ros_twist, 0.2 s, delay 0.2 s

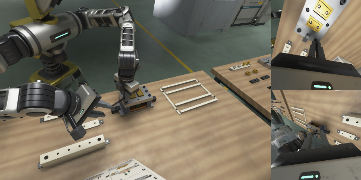R 499 -212 238, 30 64 -71, -29 -64 -71, 28. L 490 -41 131, 1 2 -100, 94 -35 1, 5. Base. Camera 696 -438 627, -27 66 -70, 89 45 8

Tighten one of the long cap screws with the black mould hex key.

right_twist: {linear: {x: 0.000, y: 0.000, z: 0.000}, angular: {x: 0.00, y: 0.00, z: 0.00}}
right_gripper: {position: 0.028}
left_twist: {linear: {x: -0.002, y: 0.001, z: 0.000}, angular: {x: 0.00, y: 0.00, z: -0.63}}
left_gripper: {position: 0.000}
cmd_vel: {linear: {x: 0.000, y: 0.000}, angular: {z: 0.00}}
